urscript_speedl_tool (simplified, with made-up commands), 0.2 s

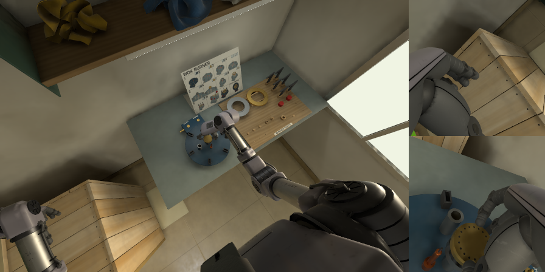R 18 827 308, 0 100 -9, -100 -1 -3, 29, tips 16 15 111, 23 75 109, 5 45 62, -12 43 56, -28 40 50. L -577 651 -118, 10 81 -57, 56 -52 -65, 96, tips 15 12 123, 26 -105 124, 5 -106 125, -16 -106 122, -40 -102 103. Base. Camera 943, 0 93 36, 100 0 0

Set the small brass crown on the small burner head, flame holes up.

right: speedl(in_tool([-0.002, -0.001, 0.016, 0.00, 0.00, 0.00]), a=5)
right: rq_move(217)
right: set_thumb([0.000, 0.000, 0.000])
right: set_index([0.000, 0.000, 0.000])
right: set_middle([0.000, 0.000, 0.000])
right: set_ring([0.000, 0.000, 0.000])
right: set_little([0.000, 0.000, 0.000])
left: speedl(in_tool([0.000, 0.000, 0.000, 0.00, 0.00, 0.00]), a=5)
left: rq_move(0)
left: set_thumb([0.000, 0.000, 0.000])
left: set_index([0.000, 0.000, 0.000])
left: set_middle([0.000, 0.000, 0.000])
left: set_ring([0.000, 0.000, 0.000])
left: set_little([0.000, 0.000, 0.000])
set_base([0.000, 0.000, 0.00])
